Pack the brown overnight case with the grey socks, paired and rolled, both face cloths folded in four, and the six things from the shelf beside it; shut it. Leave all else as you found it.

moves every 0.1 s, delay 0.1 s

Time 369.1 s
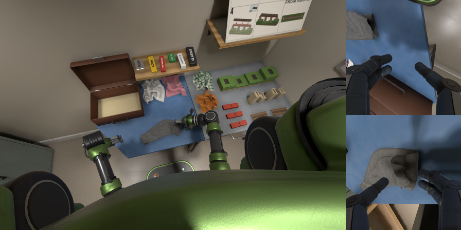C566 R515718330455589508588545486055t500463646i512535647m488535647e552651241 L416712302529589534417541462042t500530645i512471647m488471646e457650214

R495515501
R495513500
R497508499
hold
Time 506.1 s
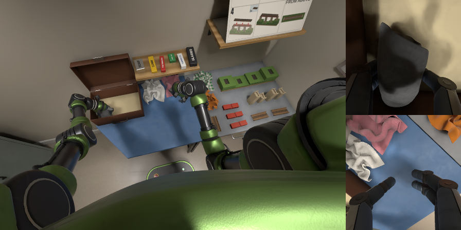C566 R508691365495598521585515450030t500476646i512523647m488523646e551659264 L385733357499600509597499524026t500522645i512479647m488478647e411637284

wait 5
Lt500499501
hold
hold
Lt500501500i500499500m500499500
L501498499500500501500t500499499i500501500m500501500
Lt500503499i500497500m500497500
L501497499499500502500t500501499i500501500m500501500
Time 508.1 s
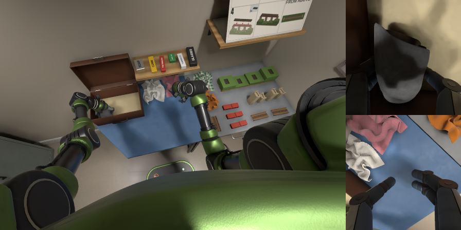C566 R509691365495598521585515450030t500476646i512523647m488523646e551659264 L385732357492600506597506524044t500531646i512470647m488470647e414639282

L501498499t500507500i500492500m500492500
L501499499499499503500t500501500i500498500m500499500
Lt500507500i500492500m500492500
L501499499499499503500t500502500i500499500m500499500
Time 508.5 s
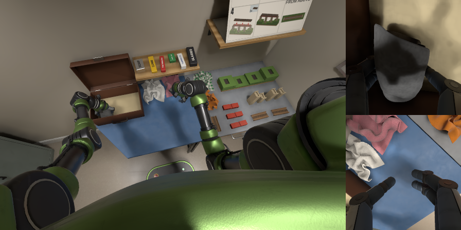C566 R509691365495598521585515450030t500476646i512523647m488523646e551659264 L384732357489599506597509524054t500536646i512465647m488465647e415640282

L501498499500500503500t500508500i500492500m500492500
L501498499500500503500t500501500i500499500m500499500
L500498499500500503500t500508500i500491500m500491500
L500499499499500503500t500501500i500499500m500499500
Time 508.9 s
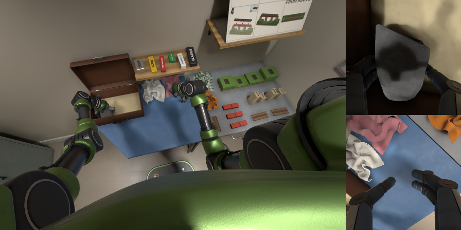C566 R509691365495598521585515450030t500476646i512523647m488523646e551659264 L385731357486599505596512525064t500541646i512460647m488460647e417641281

L501498499t500508499i500492499m500492499
L501497499500500502500t500501499i500499499m500499499
L501490499t500505500i500494500m500494500
L502480498t500501500i500499500m500499500
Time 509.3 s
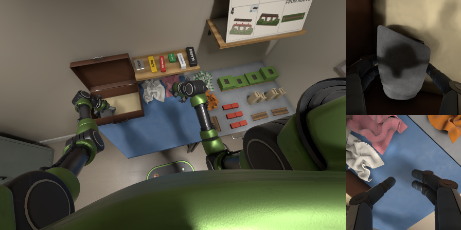C566 R509691365495598521585515450030t500476646i512523647m488523646e551659264 L384731357483598505596515525074t500546645i512455646m488455647e418642280

L502468499501500500500t500504500i500496500m500496500
L502460499502500499500t500501500i500500499m500500499
L503458499502499498500t500499500i500500499
L504459499503497498500t500499500i500501500m500501500
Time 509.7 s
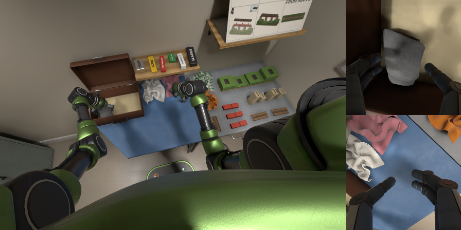C566 R509691365495598521585515450030t500476646i512523647m488523646e551659264 L385720357484598507596514525079t500549645i512453646m488453646e420645276

L507461499504496498500t500497500i500502500m500502500
L509462499505495497500t500494500i500505500m500505500
L511465498505495497500t500498500i500502500m500502500
L513469498505495497500t500495500i500505500m500504500
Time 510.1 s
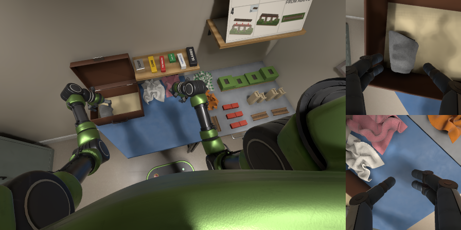C566 R509691365495598521585515450030t500476646i512523647m488523646e551659264 L387707357486598510595510530072t500545645i512456646m488456646e422648272

L515475497505493497500m500504500
L517479498504492497500m500503500
L520482497503490496500t500493500i500505500m500506500
L523483496503490496500t500498500i500501500m500501500
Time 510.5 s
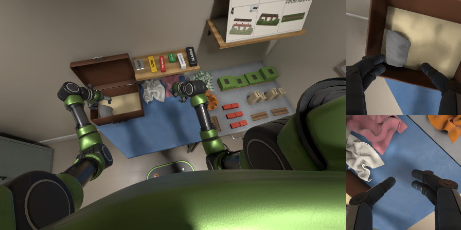C566 R508691365495598521585515450030t500476646i512523647m488523646e551659264 L392699357488598515592505538065t500542645i512459646m488459646e425651268

L526484495504489496500t500495500i500504500m500504500
L528485494504489496500i500504500m500504500
L531486494504490496500t500496500i500505500m500505500
L534487493503490496500t500499500i500501500m500501500
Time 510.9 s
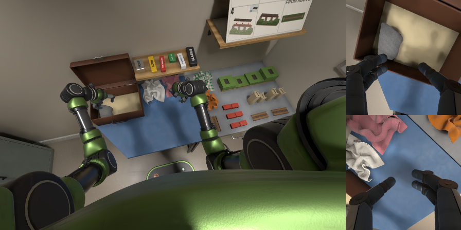C566 R508691365495598521585515450030t500476646i512523647m488523646e551659264 L401693355491598518587499550056t500537645i512463646m488463646e430653262

L537489492503490497500t500495499i500503500m500503500
L540490492503490497500t500496500i500504500m500504500
L541493491504490496500t500495500m500505500
L540494491504490496500i500505500m500505500
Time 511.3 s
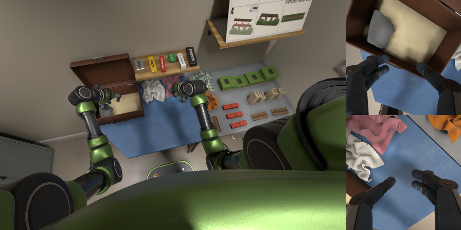C566 R508691366495598521585515450030t500476646i512523647m488523646e551659264 L414690353492598520580494560048t500532645i512467646m488467646e436656255

L536496492503491497500t500497500i500505500m500504500
L530497493502493498500t500497500i500502500m500502500
L521499495502496498500t500499500i500502500m500502500
Lt500497500i500502500m500503500
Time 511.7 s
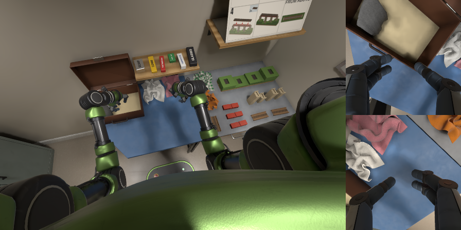C566 R508691366495598521585515450030t500476646i512523647m488523646e551659265 L425689351493597523573489567041t500529645i512471646m488471646e441658247

Lt500501500i500501500m500501500
L501499499t500501500
L500499499500500500500
hold
B500498500
B500489500
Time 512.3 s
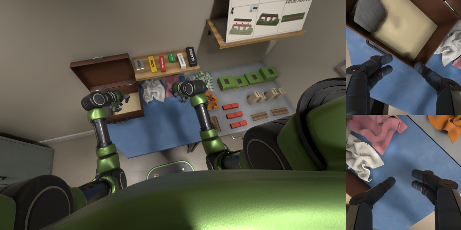C566 R508691366495598521585515450030t500476646i512523647m488523646e551659265 L427689351494597523573488568040t500529645i512472646m488472646e442658245

B500475500
B500461500
B500454500
B500456500
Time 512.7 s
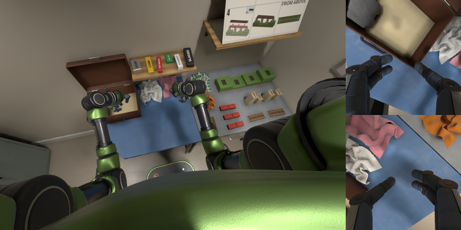C566 R511686367496598521585514450030t500476646i512523647m488523646e555654266 L429684352495597523573487568040t500529645i512472646m488472646e446653247

B500466500
B500483500
hold
hold
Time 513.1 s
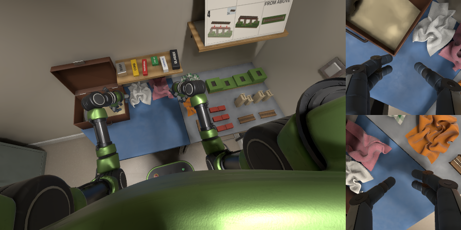C566 R504687364494598520585516449030t500476646i512523647m488523646e544654262 L423683349493597523573489567040t500529645i512472646m488472646e434653243

hold
hold
hold
hold
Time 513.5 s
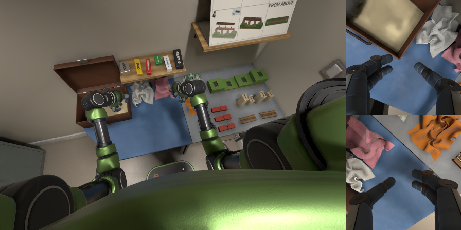C565 R508688365496598521585514449030t500476646i512523647m488523646e551656264 L427686351495597524573488567040t500529645i512472646m488472646e442655246

hold
hold
hold
hold
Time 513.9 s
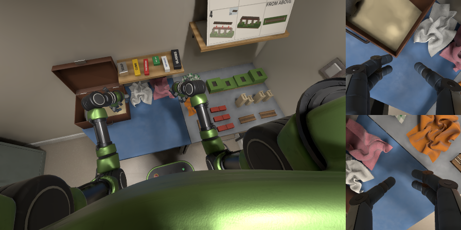C565 R506688360495598521585515449030t500476646i512523647m488523646e548656259 L425685346494597523573488567040t500529645i512472646m488472646e438655240

hold
hold
hold
R501502499 L501498499
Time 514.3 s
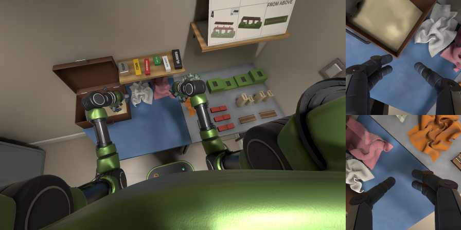C566 R507687365495598521585515450030t500476646i512523647m488523646e550655264 L426685350494597523573488568040t500529645i512472646m488472646e441654245

R500507499e500507501 Le499507503
R500512499e500513501 Le499512505
R500516499e500519501 Le498518506
R500519499e500521501 Le498520507
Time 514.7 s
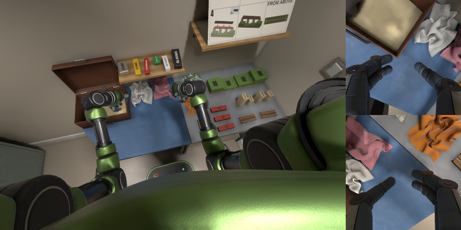C566 R507688363496598521584515449030t500476646i512523647m488523646e548655262 L425683349494597523574488567040t500529645i512472646m488472646e438655244

R500521499e500523501 Le498522508
R500523499e500524501 Le497523509
R501522499e500524501 Le497522510
R501521499e500522501 L500499499e497520510
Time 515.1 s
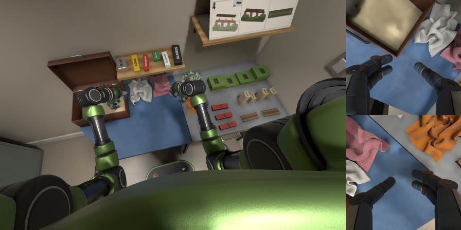C566 R511690360495598521585515450030t500476646i512523647m488523646e554657259 L430678344494597523573488568040t500529645i512472646m488472646e443656242

R500518499e500519501 L500500499e497517509
R500514499e500515501 Le498514507
R500509499e500510501
hold
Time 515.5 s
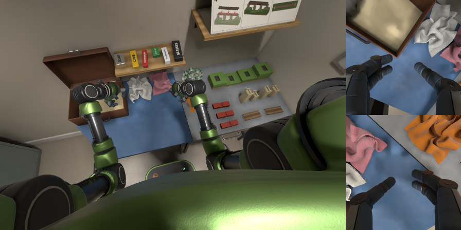C566 R509687365495598521585515449030t500476646i512523647m488523646e551654264 L427668350494597523573488567040t500529645i512472646m488472646e440653251

hold
hold
R499501501501501502500t500499500m500501500 L505502501501499499500t500499500
R498503504501502503500t500498500i500501500m500502500 L510505502501498497500t500500501
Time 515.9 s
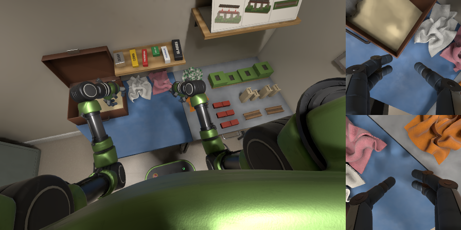C566 R505685366495598521585515449030t500476646i512523647m488523646e548653265 L424665351494597523573488567040t500529645i512472646m488472646e436652252

R497504507501503505500 L517508504502497496500t500496500i500503500m500503500
R496505509502503507500t500498500i500502500m500502500 L522509506503496494500t500498500i500502500m500502500
R495505511503504509500 L526511509504495493500t500496499i500502500m500503500
R495506512503504510500t500498500i500502500m500502500 L527513511504494492500t500499500m500501500
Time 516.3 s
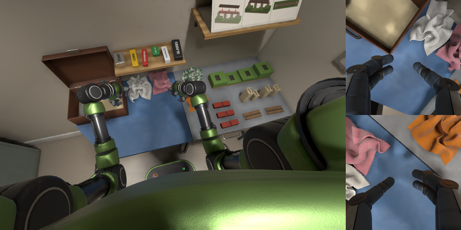C566 R504687369490597523582521447033t500474646i512525647m488525647e548653265 L430668354498597526570483570036t500527645i512474646m488474646e437652251

R495506513503505510500 L528514512504494492500t500497500i500502500m500502500
R495506513503505510500t500498500i500502500m500502500 L527514512504494492500t500501500i500499500m500499500
R494506514503505510500t500498500 L525515513504494492500t500497500i500502500m500503500
R495506513503505510500t500498500i500502500m500502500 L524515513504494492500t500500501i500499500m500499500
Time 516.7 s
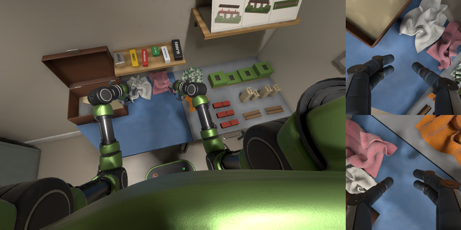C566 R502689374480594526576532443037t500472646i512527647m488527647e548653266 L439673358505595530562473574033t500525645i512475646m488475646e439652248

R495506513504504509500 L523515514504495492500t500496500i500502500m500502500
R495506513504504507500t500499500 L523515514504496493500t500501500m500500501
R495505514503503506500i500501500m500501500 L522515517504496495500m500501500
R495505514503503505500t500499500i500501500m500501500 L521515519503497496500
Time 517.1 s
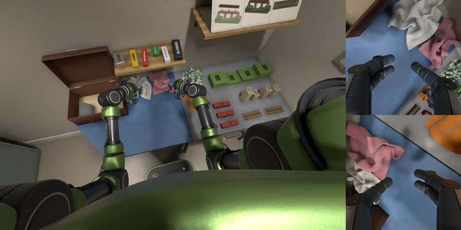C566 R500691379472591531569542441040t500471646i512528647m488528647e547653266 L447678363512593534555465576031t500524646i512476646m488476647e440653247

R495505514503503505500 L520515522503497496500
R495505514503503504500t500499500i500501500m500501500 L519514524502497496500
R494504515503503505500 L518514525503497496500
R494503515503503505500t500499500i500501500m500501500 L517515526503497496500
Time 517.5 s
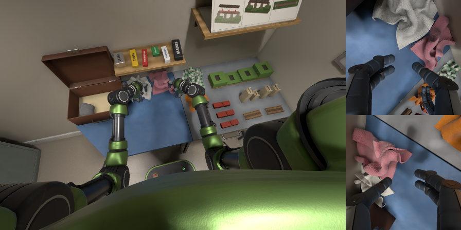C566 R498693384468588535565547440042t500470646i512529647m488529647e547653269 L454684371515592537551461577032t500525645i512476646m488477646e441652251

R495504514503502505500 L516516527503497496500
R495504514503502504500t500499500i500501500m500501500 L516516527502497496500
R495505514503503504500 L514516527502497496500
R495505514503503504500t500499500i500501500m500501500 L513517525502497496500t500499500
